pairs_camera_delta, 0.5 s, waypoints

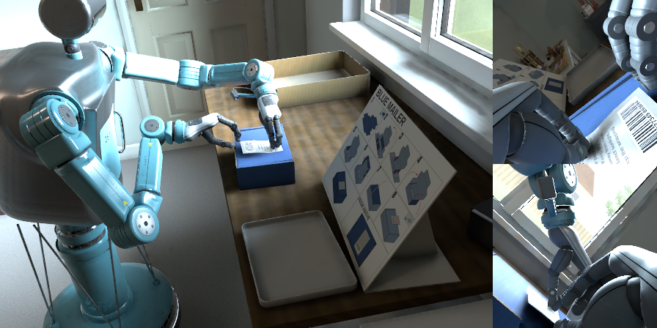R -38 -67 1311, 78 52 36, 63 -70 -34, 16, tips 15 31 124, 21 62 125, 5 62 125. L 76 -58 1317, 16 95 26, -20 -23 95, 0, tips 13 -46 122, 18 -52 126, 4 -50 125. Base. Camera 1457, -10 -86 -50

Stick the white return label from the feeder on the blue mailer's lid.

R: position x=+2 y=+1 z=+1 rotation rx=+0.0 ry=+0.0 rz=+0.1 grip=+1 thumb thumb_x=+0 thumb_y=+0 thumb_z=+0 index index_x=+0 index_y=+0 index_z=+0 middle middle_x=+0 middle_y=+0 middle_z=+0 | L: position x=+1 y=+5 z=+3 rotation rx=+0.2 ry=-0.1 rz=+0.2 thumb thumb_x=+4 thumb_y=-14 thumb_z=-5 index index_x=+1 index_y=+14 index_z=-6 middle middle_x=+1 middle_y=+6 middle_z=-3 | base forward=+0 left=+0 turn_left=+0.0
